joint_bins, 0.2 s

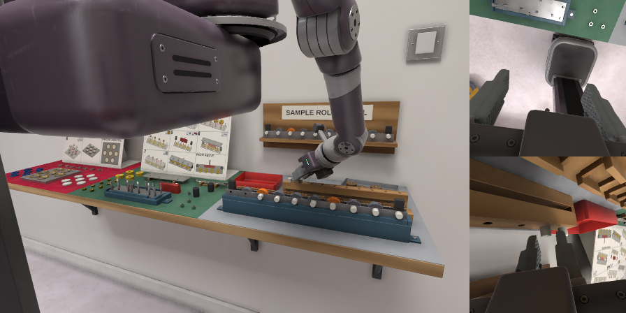R joints 17 71 51 29 -92 -46 -141, 589 -178 72, 51 60 -61, -76 65 0, 22. L joints 13 8 22 125 0 25 -14, 331 253 310, 0 0 -100, 0 -100 0, 94. Torso joints 864. Base. Camera -197 -317 326, 88 40 -24, 41 -91 -4

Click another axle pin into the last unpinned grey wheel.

128 132 126 126 128 128 128 61 128 128 128 128 128 128 128 255 128 128 128 128
